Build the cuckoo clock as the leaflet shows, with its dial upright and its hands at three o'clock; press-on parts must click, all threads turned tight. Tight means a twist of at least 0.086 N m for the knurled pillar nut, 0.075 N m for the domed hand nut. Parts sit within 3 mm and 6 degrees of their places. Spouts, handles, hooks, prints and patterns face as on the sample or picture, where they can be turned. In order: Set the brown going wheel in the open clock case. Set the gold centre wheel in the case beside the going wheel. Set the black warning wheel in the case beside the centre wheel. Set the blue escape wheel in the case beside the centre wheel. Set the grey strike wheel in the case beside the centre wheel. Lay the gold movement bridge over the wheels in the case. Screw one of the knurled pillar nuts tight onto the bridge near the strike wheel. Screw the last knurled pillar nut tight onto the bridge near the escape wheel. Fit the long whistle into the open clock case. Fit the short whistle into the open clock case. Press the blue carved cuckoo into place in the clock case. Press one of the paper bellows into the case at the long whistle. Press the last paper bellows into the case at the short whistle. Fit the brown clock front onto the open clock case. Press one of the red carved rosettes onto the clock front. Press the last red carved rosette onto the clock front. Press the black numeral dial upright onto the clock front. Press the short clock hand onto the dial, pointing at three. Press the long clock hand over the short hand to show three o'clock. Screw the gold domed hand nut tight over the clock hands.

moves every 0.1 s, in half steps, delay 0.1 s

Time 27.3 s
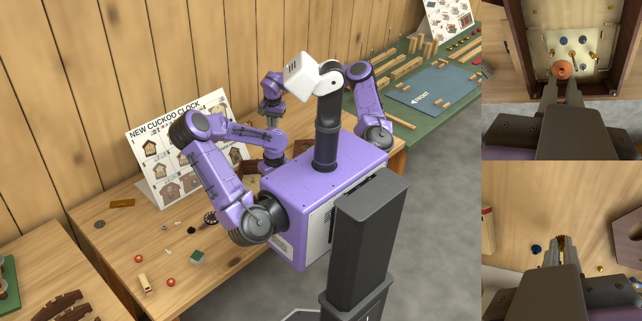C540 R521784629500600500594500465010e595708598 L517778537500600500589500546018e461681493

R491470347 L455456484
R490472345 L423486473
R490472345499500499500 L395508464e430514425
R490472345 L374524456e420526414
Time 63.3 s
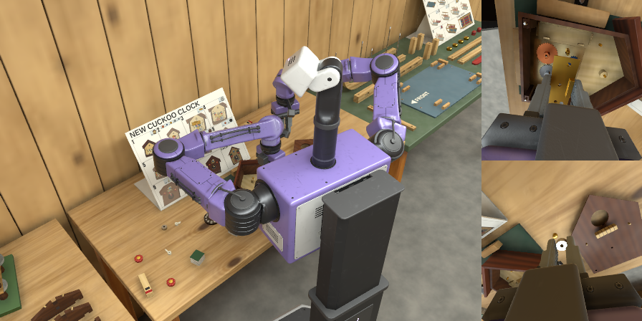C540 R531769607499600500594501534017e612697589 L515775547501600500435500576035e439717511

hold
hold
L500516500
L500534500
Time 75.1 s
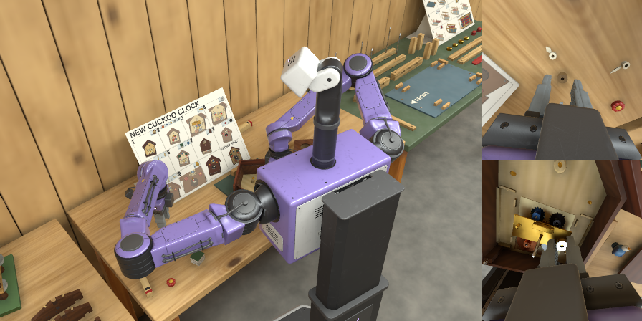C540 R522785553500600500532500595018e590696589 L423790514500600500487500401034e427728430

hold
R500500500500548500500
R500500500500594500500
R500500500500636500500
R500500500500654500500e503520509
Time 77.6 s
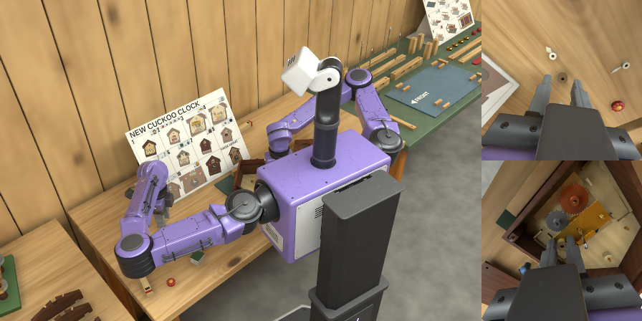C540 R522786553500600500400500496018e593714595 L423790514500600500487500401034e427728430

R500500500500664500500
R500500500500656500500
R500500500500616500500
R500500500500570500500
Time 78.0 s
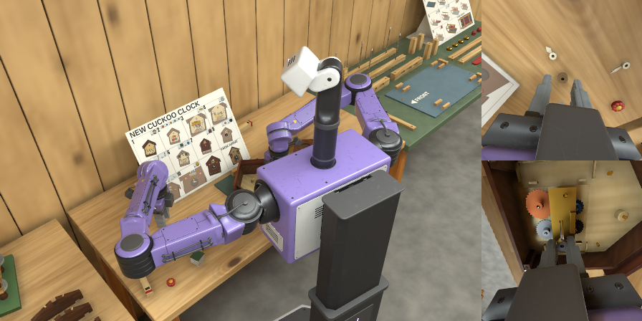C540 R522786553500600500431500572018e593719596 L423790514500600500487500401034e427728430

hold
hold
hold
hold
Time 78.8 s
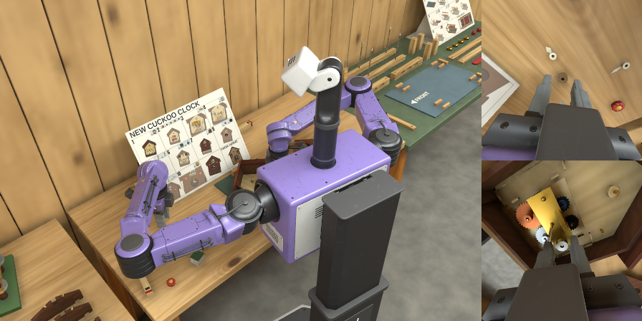C540 R522786553500600500456500590026e593721596 L423790514500600500487500401034e427728430

R500498500500406500500
R500498500500366500500
R500498500500346500500
R500500500500338500500
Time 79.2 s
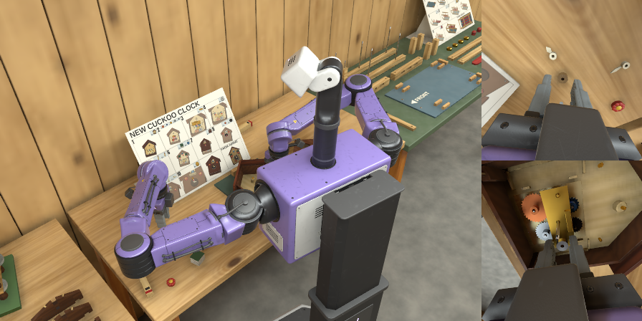C540 R522785553500600500428500569026e593719596 L424790514500600500487500401034e427728430

R500500500500336500500
R500500500500336500500
R500500500500336500500
R500500500500336500500
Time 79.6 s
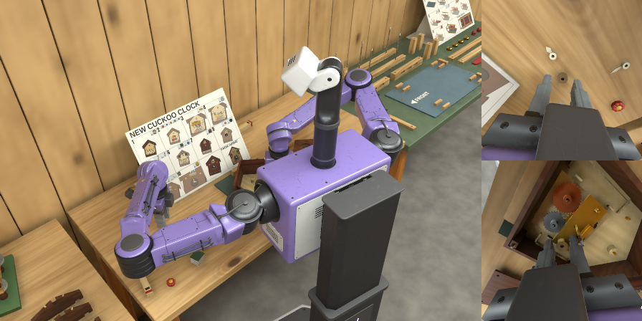C540 R522785553500600500400500492026e592713595 L424790514500600500487500401034e427728430

R500500500500336500500
R500498500500336500500
R501498501500334500500
R500498500500334500500
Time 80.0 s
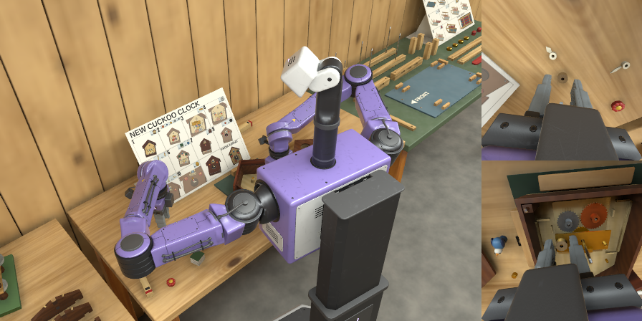C540 R522786552500600500441500420026e592708594 L423790514500600500487500401034e427728430

R500500500500334500500
R500500500500336500500
R500500500499336499500
R501500501499336499500
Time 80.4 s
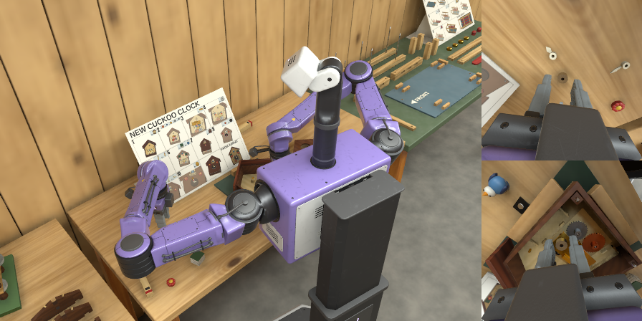C540 R522785552500600500522500403026e591704592 L423790514500600500487500401034e427728430

R500500500499334499500
R500500500500334500500
R501500499499334501500
R500500500499336501500
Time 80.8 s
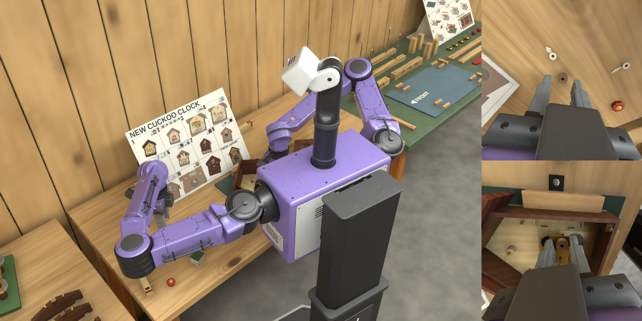C540 R522785553500600500588500453026e591701591 L423790514500600500487500401034e427728430

R500500500500344500500
R500500500500382500500
R500500500500428500474
R500498500
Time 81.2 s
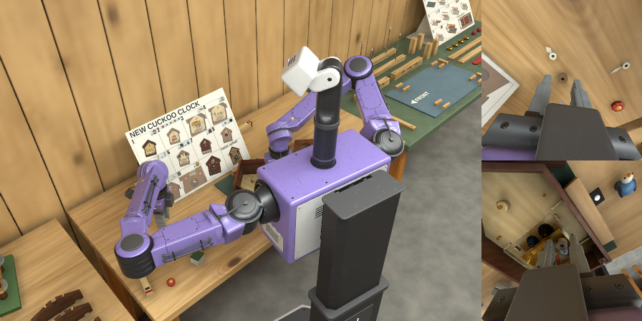C540 R522786552500600500595500531026e590699590 L424790514500600500487500401034e427728430

hold
hold
hold
hold
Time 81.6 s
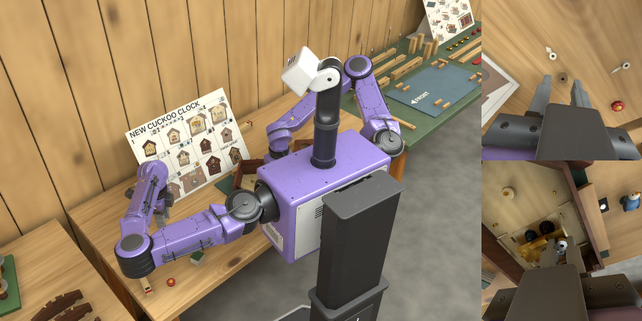C540 R522786552500600500590500544017e590698590 L423790514500600500487500401034e427728430

R500500500500548500500 L499512499
R500500500500596500500 L496524498500498500500
R500500500500638500500 L494534497
R500500500500656500500 L496534498
R500500500500662500500e507524510 L499526499
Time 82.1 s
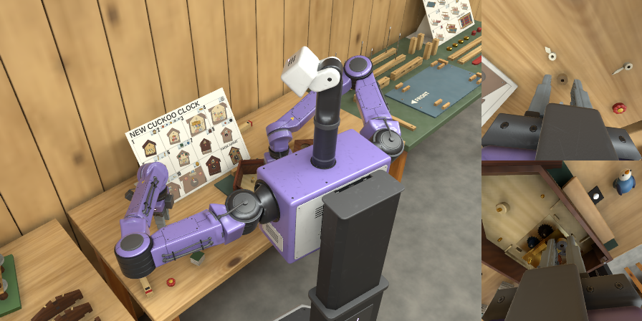C540 R522786552500600500599500510017e590699590 L423792514500600500487500401034e427728430

R500500500500658500500 L500516500500500500466
R500500500500632500500 L500508500
R500500500500602500500
R500500500500576500500
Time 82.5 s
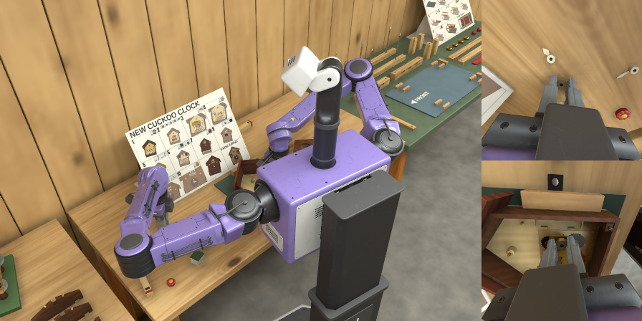C540 R522786552500600500576500435017e591702592 L423795514500600500488500401017e427728431

R501500499500564500500
R501500499500558500500
R501500499500560500500
R501500499500586500500
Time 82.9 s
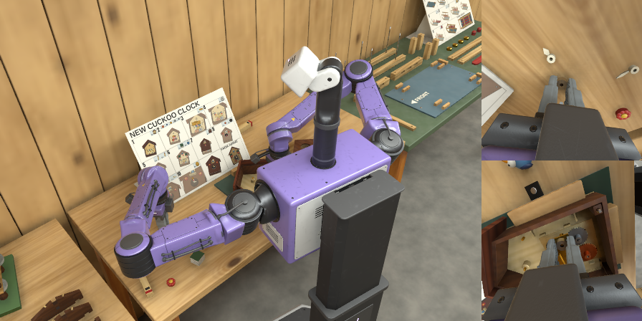C540 R522786553499600500547500411017e591704592 L423795514500600500487500401017e427728431

R501500499500616500500
R501500499500644500500
R501500499500658500500
R501500499500662500500
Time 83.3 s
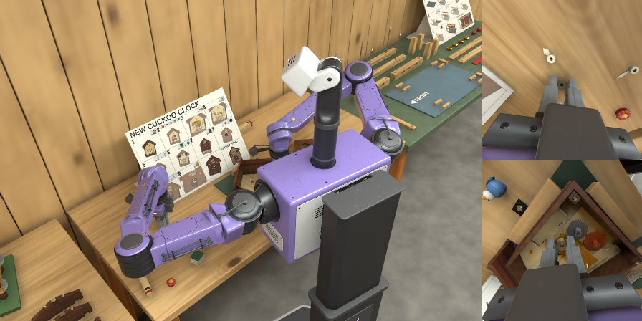C540 R522786553499600500497500400017e592706593 L423795514500600500487500401017e427728431

R501500499499664499500
R501500499499664499500
R501500499499666499500
R501500499500666500500
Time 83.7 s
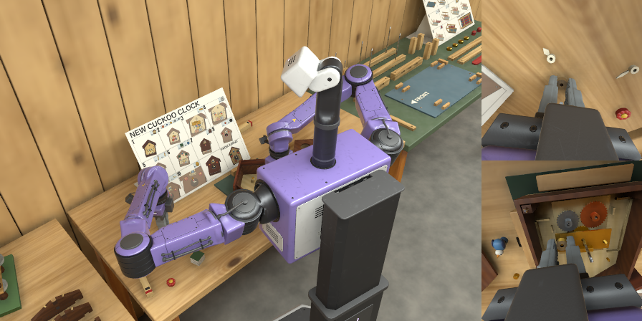C540 R522786553500600500423500436017e592709594 L423795514500600500487500401017e427728431

R501500499500660500500
R501500499500632500500
R500500500500602500500
R500500500500576500500
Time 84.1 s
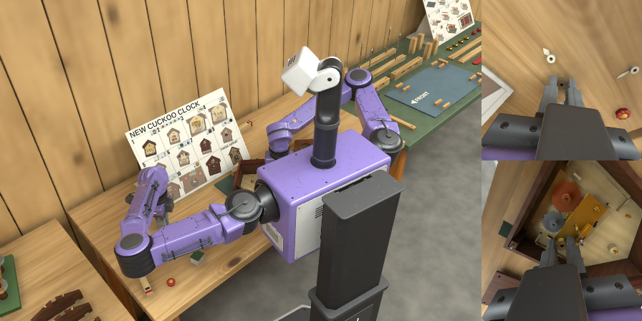C540 R522786553500600501401500513017e593714595 L423795514500600500487500401017e427728431

R500500500500562500500
R500500500500558500500
R500500500500560500500
R500500500500586500500
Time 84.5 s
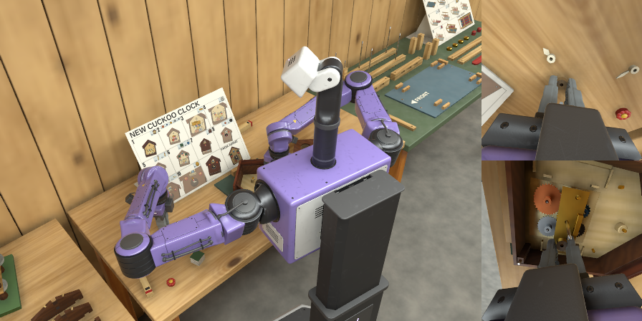C540 R522786553500600501413500549017e593716595 L423795514500600500488500401017e427728431

R500500500500608500500
R500500500500596500500
hold
R500500500500530500500
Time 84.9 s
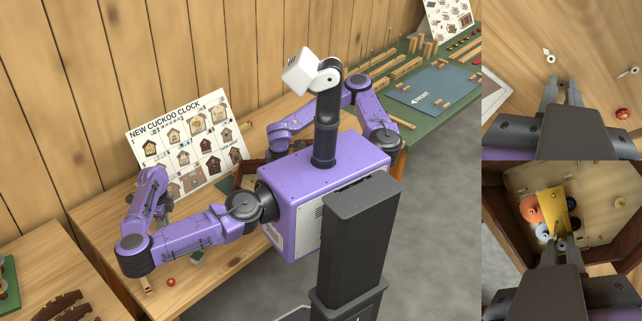C540 R522786553500600500445500583017e593719596 L423795514500600500488500401017e427728431

hold
hold
hold
hold
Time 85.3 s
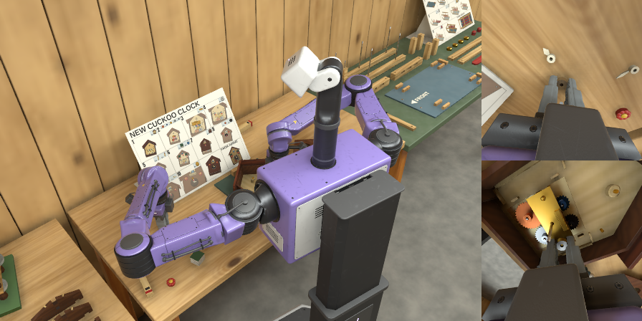C540 R522786553500600500456500590017e593720596 L423795514500600500488500401017e427728431

R500500500500500500510 L501482501500496500500
R500498500500492500508 L504462507500486500500
R500498500500452500500 L513446523500460500500
R500498500500406500500 L527444541500430500500
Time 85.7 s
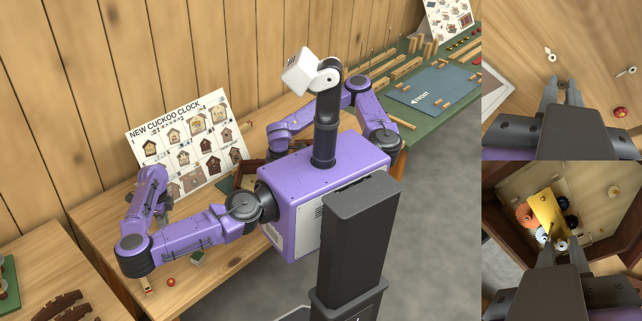C540 R522786553500600500455500589025e593720596 L423793514500600500491500400017e427728430

R500500500500366500500 L538450558500400500500
R500500500500346500500 L544456568500380500500
R500500500500338500500 L545460575500368500500e473472577
R500500500500336500500 L548464575500362500500
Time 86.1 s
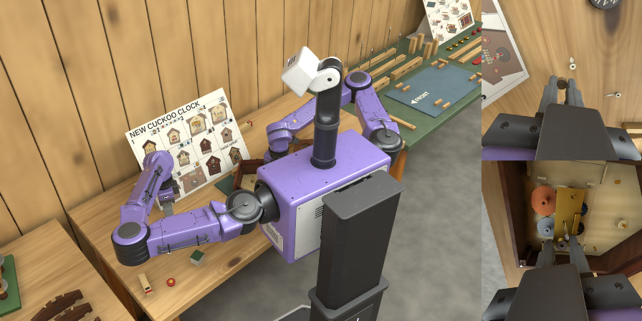C540 R522786553500600501410500544025e593716595 L428785522500600500539500408017e424725437

R501500499500336500500 L550468577500360500500
R500500500500336500500 L551470578500360500500
R500498500500336500500 L551470578501360499500
R500498500499334499500e499478496 L551470578501360499500
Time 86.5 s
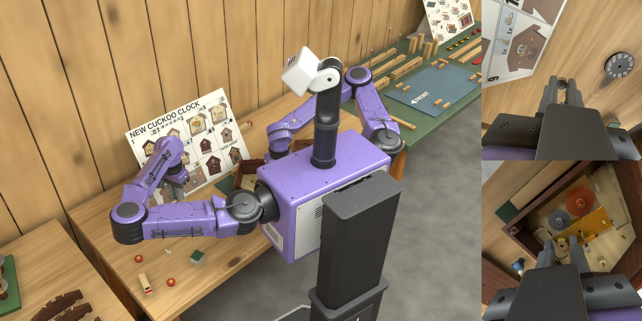C540 R522786552500600501408500461025e592711594 L435780534499600499590500457017e421720450

R500498500500334500500 L550470577501360499500
R500500500500334500500 L550470577500360500500e510450589
R500500500500336500500 L548470578500360500500e515448587
R500500500500336500500 L550470577500362500500e522446589
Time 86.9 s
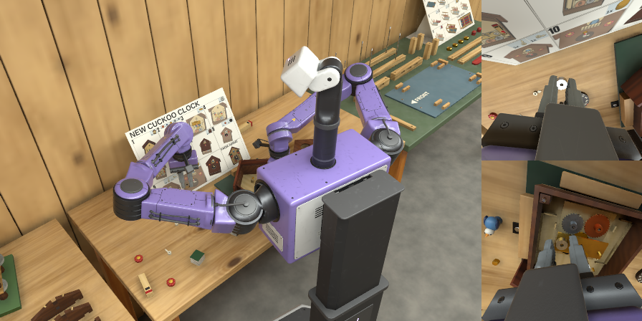C540 R522785553500600501469500405025e592707593 L443776546500600499596500528017e421712464

R500500500499336499500 L548470575500366500500e527444582
R500500500499334499500 L544472571501378501500e531446578
R501500501500334500500 L540474564501410501500e530458568
R501500499499334501500 L534480554501446501500
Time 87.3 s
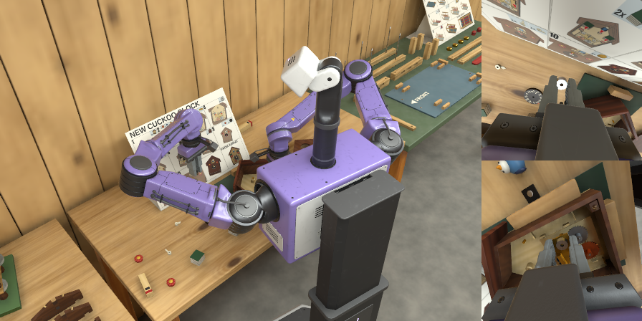C540 R522785553500600500552500414025e591704592 L450771557500600499557501582017e425704477

R501500499499336501500 L524486538501474499500
R501500499500336500500 L513492520501490499500
R500500500500336500500
R500498500500342500500
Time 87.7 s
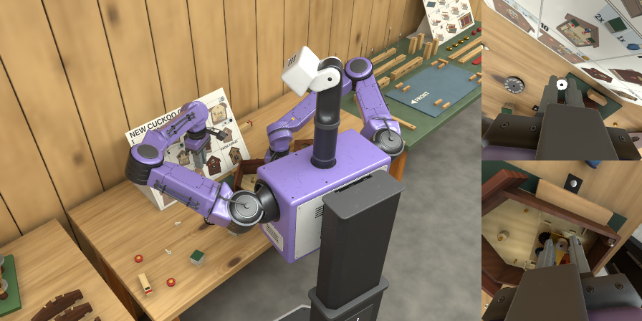C540 R522786553500600500599500483025e591701591 L454769563500600500543500590017e428700484

R500498500500382500500
R500500500500428500474
hold
R500500500
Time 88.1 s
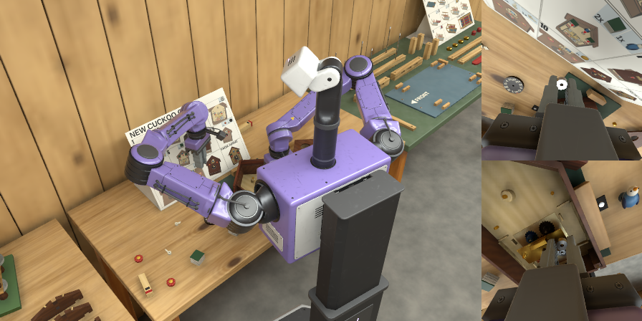C540 R522785552500600500591500542018e590698590 L454769563500600500543500591017e428700484

hold
hold
hold
R500500500500548500500
R500500500500594500500
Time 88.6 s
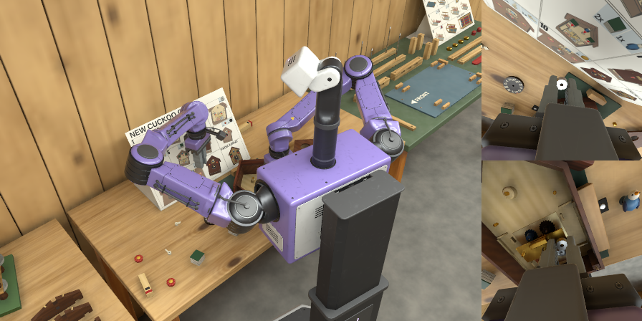C540 R522785552500600500590500544018e590698590 L454769563500600500543500590017e428700484

R500500500500636500500
R500500500500652500500
R500500500500658500500
R500500500500662500500
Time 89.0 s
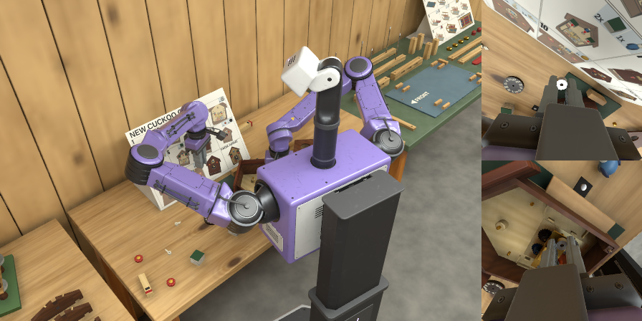C540 R522785553500600500598500481018e591700591 L454769563500600500543500590017e428700484

R500500500500662500500
R500500500500662500500
R500500500500662500500
R500500500500662500500
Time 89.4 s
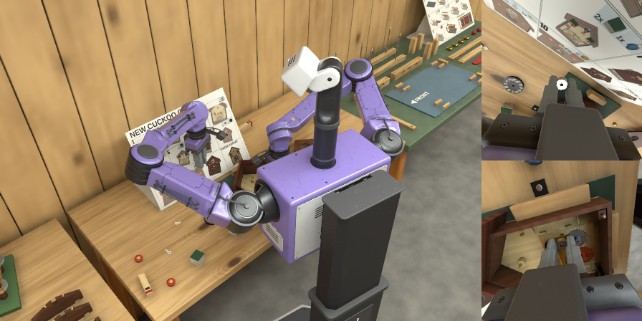C540 R522785553500600500551500414018e591702592 L454769563500600500543500590017e428700484

R500500500500664500500
R500500500500662500500
R500500500500662500500e507530510
R500500500500662500500
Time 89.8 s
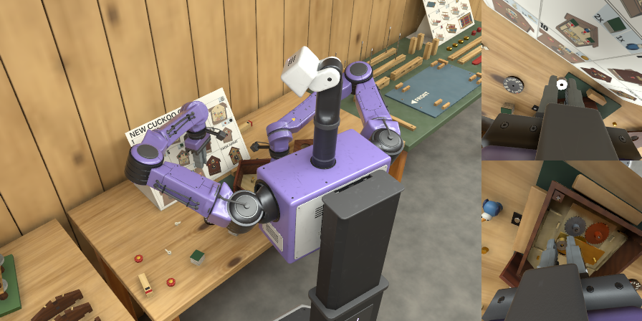C540 R522785553500600500470500405018e592706593 L454769563500600500543500590017e428700484

R500500500500662500500
R500500500500662500500
R500500500500662500500
R500500500500656500500
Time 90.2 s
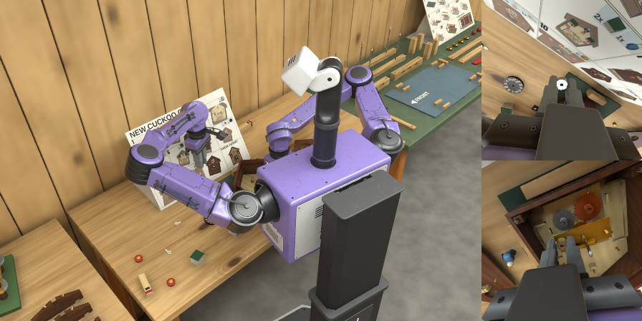C540 R522785553500600500409500459018e592710594 L454769563500600500543500590017e428700484

R500500500500616500500
R500500500500570500500
hold
R500500500500512500500
